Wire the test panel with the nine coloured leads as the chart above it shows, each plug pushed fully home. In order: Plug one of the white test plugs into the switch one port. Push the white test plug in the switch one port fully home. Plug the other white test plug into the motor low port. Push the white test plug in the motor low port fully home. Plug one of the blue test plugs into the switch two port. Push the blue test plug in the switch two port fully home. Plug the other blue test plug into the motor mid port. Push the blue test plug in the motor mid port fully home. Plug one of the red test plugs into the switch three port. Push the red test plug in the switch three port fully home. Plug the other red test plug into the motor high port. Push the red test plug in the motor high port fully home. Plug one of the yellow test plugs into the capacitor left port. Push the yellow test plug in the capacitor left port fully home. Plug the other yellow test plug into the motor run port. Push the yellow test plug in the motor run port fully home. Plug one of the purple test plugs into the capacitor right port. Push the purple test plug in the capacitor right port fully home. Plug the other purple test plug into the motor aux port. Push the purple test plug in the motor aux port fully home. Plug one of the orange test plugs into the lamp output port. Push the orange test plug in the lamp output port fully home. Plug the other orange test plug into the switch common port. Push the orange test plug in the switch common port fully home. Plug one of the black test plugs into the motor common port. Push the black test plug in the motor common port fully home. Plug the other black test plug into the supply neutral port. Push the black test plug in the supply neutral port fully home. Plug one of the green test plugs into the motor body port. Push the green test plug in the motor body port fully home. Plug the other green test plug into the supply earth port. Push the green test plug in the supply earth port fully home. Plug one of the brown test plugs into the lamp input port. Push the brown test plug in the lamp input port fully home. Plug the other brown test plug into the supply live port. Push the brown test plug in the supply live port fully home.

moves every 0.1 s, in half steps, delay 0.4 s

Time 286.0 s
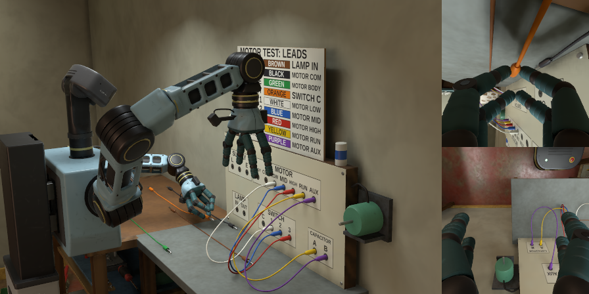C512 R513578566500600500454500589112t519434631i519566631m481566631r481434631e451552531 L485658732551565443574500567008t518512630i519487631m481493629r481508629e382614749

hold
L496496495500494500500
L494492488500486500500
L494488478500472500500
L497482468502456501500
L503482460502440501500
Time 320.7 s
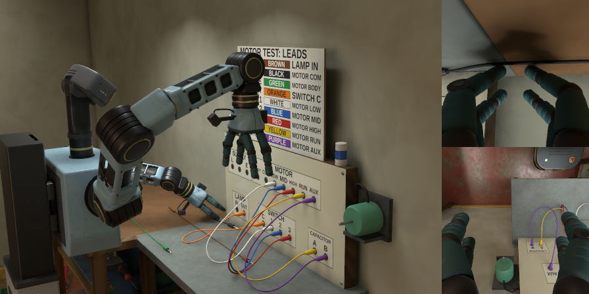C512 R513578565500600500454500589112t519434631i519566631m481566631r481434631e451552531 L493667757573564523470500595022t519519631i519481631m481481631r481519631e379615749

L481500463t500499500
L483500462
L483502462
L483500462
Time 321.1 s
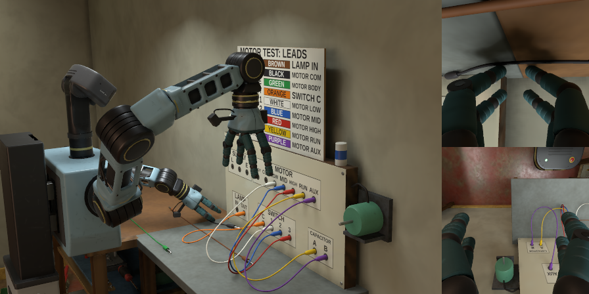C512 R513578565500600500454500589112t519434631i519566631m481566631r481434631e451552531 L489667751573564523470500595023t518520632i519481631m481481631r481519631e376615749

L482500464t500499499
L488494473
L494486485500504500500
L496476495500516500500
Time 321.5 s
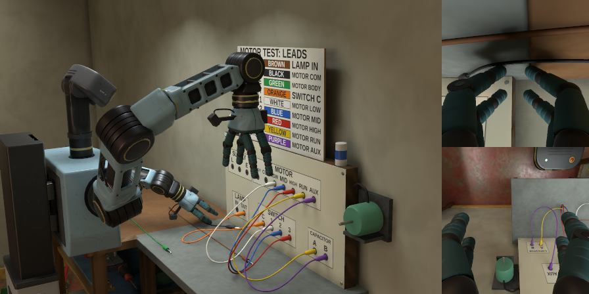C512 R513578565500600500454500589112t519434631i519566631m481566631r481434631e451552531 L487667745573564523470500595022t518520632i519481631m481481631r481519631e374614749

L494468501500528500500
L490466503500542500500t500501500
L488466503500550500500
L488470503500556500500
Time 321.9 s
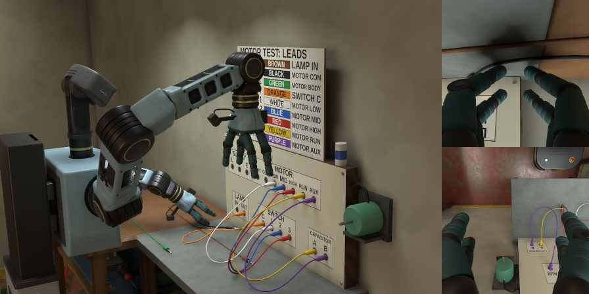C512 R513578565500600500454500589112t519434631i519566631m481566631r481434631e451552531 L485666741573564522471500596021t518518631i519481631m481481631r481519631e373614748

L490474503498560499500
L492478501500562497500
L492478501498560496500
L493480500498552496500
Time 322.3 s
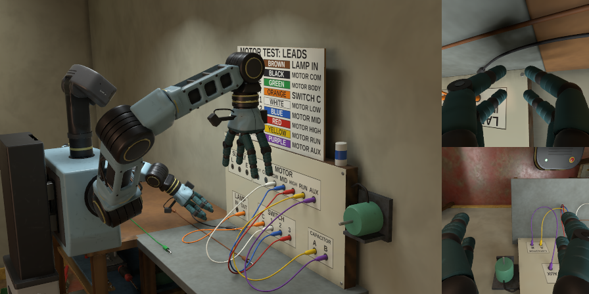C512 R513578565500600500454500589112t519434631i519566631m481566631r481434631e451552531 L484661741576565505494500600022t518519631i519481631m481481631r481519631e368610749

L494484498500542497500
L497488498500526497500
hold
hold
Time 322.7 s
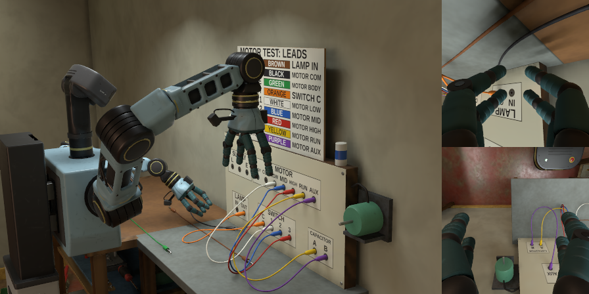C512 R513578566500600500454500589112t519434631i519566631m481566631r481434631e451552531 L482658741573565479528500596022t518519631i519481631m481481631r481519631e367608748

hold
hold
L503500492500498500500
L512500487500496500500
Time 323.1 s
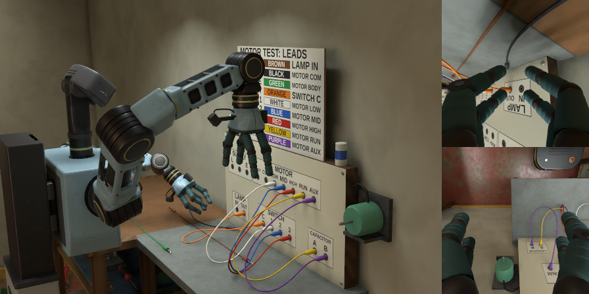C512 R513578566500600500454500589112t519434631i519566631m481566631r481434631e451552531 L482656740570564468542500591022t518519631i519481631m481481631r481519631e368608749

L527502475500492500500
L539502465500490500500
L550500455500486500500
L553500450500484500500
L554500448500484500500e550508503
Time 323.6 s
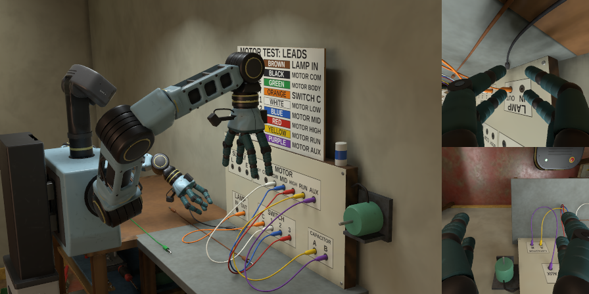C512 R513578566500600500454500589112t519434631i519566631m481566631r481434631e451552531 L483656739570564469541500591022t518519631i519481631m481481631r481519631e369608749

L551500453501484498500e552508502
L541500463501488498500e544502501
L529498472501492498500e533504500
L515498484
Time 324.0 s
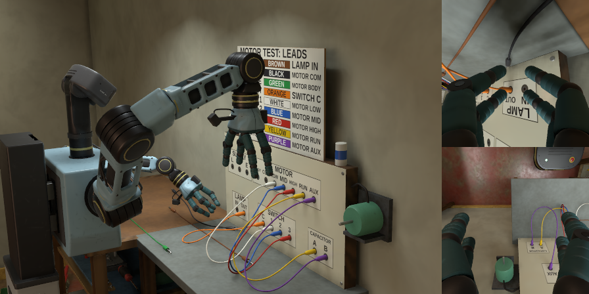C512 R513578566500600500454500589112t519434631i519566631m481566631r481434631e451552531 L490657733572565473535500594022t518519631i519481631m481481631r481519631e375611749

hold
L500498497500498500500
hold
hold
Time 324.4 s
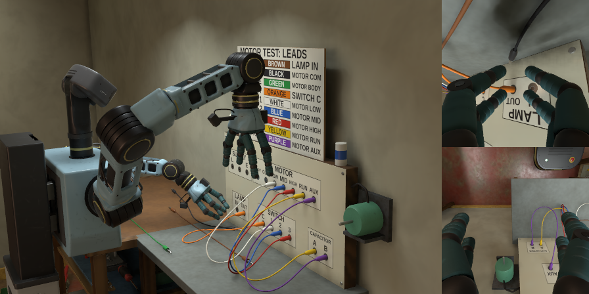C512 R513578565500600500454500589112t519434631i519566631m481566631r481434631e451552531 L498657727574564479528500596022t518519631i519481631m481481631r481519631e382611750

hold
hold
L507508498
L515518497
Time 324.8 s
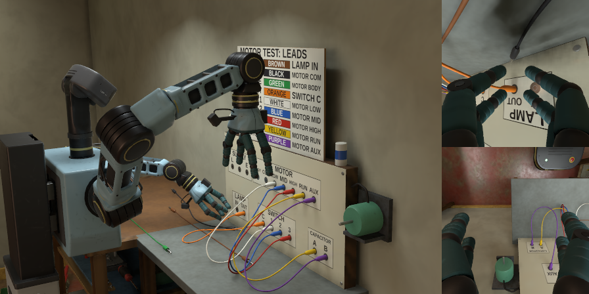C512 R513578565500600500454500589112t519434631i519566631m481566631r481434631e451552531 L499657726574564480526500596022t518519631i519481631m481481631r481519631e383612750

L526534492
L533542490
L529544492
L520536493t500496500i500503500m500504500r500496500
L511528496t500497500i500505499m500506499r500495499
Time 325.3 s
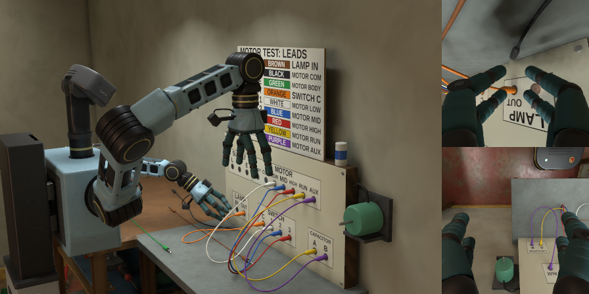C512 R513578565500600500454500589112t519434631i519566631m481566631r481434631e451552531 L500658726574564480526500596022t518519631i519481631m481481631r481519631e384612749

L504518498t500497500i500503500m500503500r500497500
L501510498t500498500i500505499m500505499r500496499
Lt500501500i500499500m500500501r500501500
Lt500497499i500505499m500505498r500496499
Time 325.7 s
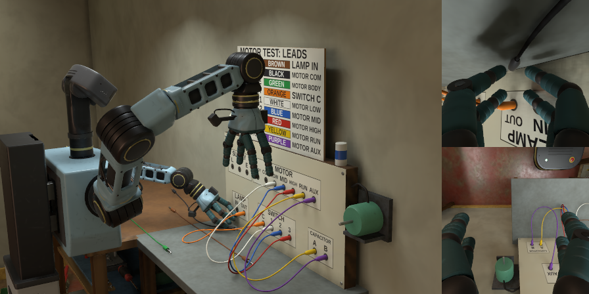C512 R514578565500600500454500589112t519434631i519566631m481566631r481434631e451552531 L505665725574565480526500596021t518519631i519481631m481481631r481519631e390616748

Lt500496501i500503501m500504501r500497501
Lt500496501m500505500
Lt500496501i500503501r500497501
Lt500501500i500499500m500505500r500496500
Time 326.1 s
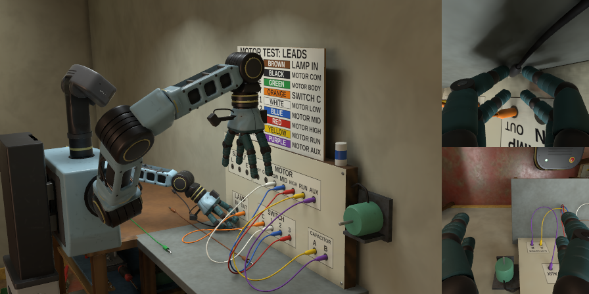C512 R513578565500600500454500589112t519434631i519566631m481566631r481434631e451552531 L506667724574564480526500596014t518516631i519485630m481486631r481515630e391617748

Lm500505500r500495500
Lr500495500
Lm500503500r500495500
Lt501496499i500505499m500504498r500496498
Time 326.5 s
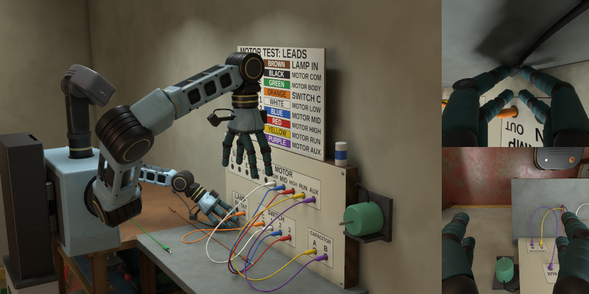C512 R513578565500600500454500589112t519434631i519566631m481566631r481434631e451552531 L506667724574564480526500596011t518513632i519486631m481490631r481512631e391617748

Lt501492497i500510497m500510495r500491495
Lt501489496i500515494m500515492r500487492
Lt500491496m500514493
L497498500
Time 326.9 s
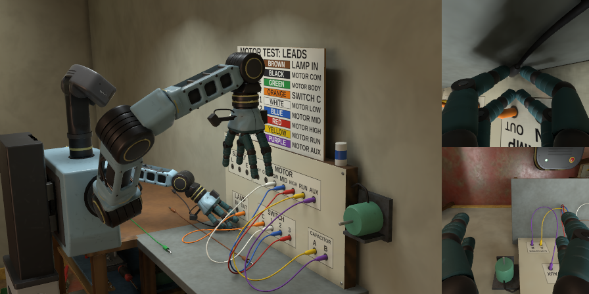C512 R513578565500600500454500589112t519434631i519566631m481566631r481434631e451552531 L506667724574564480526500596012t518513631i519486631m481494632r481508632e391617748

L496492502
L489480504
L478468506t500494498i500512495m500511494r500489495
L467460507t500497499i500508497m500507497r500494497
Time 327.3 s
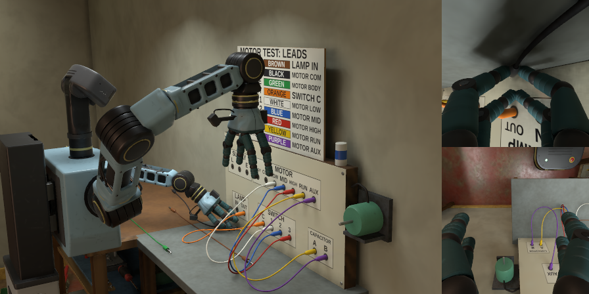C512 R513578565500600500454500589112t519434631i519566631m481566631r481434631e451552531 L506667724574564480526500596007t519510630i519487630m481495631r481506630e391617748

L458460508t500498500i500506498m500505498r500495498
L460464510t500497499i500507498m500506497r500494498
L463470509t500495498i500509497m500508496r500492497
L475480506t500494498i500510497m500509496r500491496
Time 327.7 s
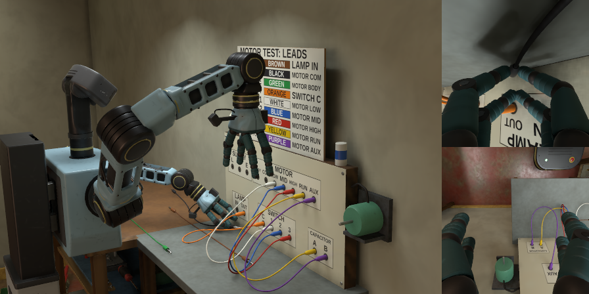C512 R514578566500600500454500589112t519434631i519566631m481566631r481434631e451552531 L505664725574564480526500597007t518510630i519487630m481495631r481507630e389616749

Lt500495498i500508497m500507496r500492496
L494496501t500497499i500506498m500505498r500494498
hold
hold
